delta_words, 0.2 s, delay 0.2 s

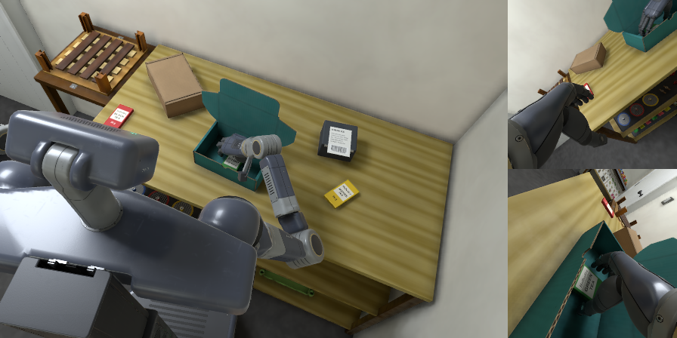R 1 1033 684, 9 97 24, -90 -3 44, 84, tips 15 -3 125, 21 96 126, 4 96 126, -13 96 122, -27 93 108. L -468 892 604, 5 100 7, -49 9 -87, 79, tips 15 0 124, 21 -93 125, 4 -94 125, -12 -94 121, -28 -95 107. Base. Camera 1053, 6 85 53, 100 -7 0

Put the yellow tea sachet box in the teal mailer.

R up 6 open 1t500499500i500500500m500500500r500501500l500504498 L right 0 open 1t500500499i500500500m500500500r500500500l500500500 B500500500
